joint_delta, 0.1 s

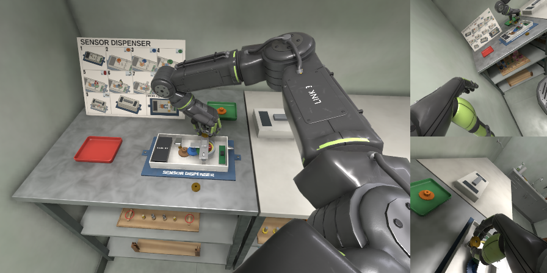R joints 100 38 -117 82 93 -106 166, 477 -331 875, 1 1 -100, -59 -81 -1, 20, tips 15 29 124, 24 64 125, 6 64 125, -10 40 65, -22 39 59. L joints -19 69 71 122 107 -106 -7, 268 415 1075, 0 0 -100, -85 53 0, 96, tips 15 12 123, 21 -106 124, 4 -106 125, -13 -107 122, -28 -104 102. Torso joints 369. Base. Head -36 45. Camera 87 -47 1340, 57 -41 -71, -59 -81 0

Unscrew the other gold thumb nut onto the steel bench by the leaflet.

R504505497518483506479484t501508498i499496499m500497499r500500497l501500498 B500500500 E501500
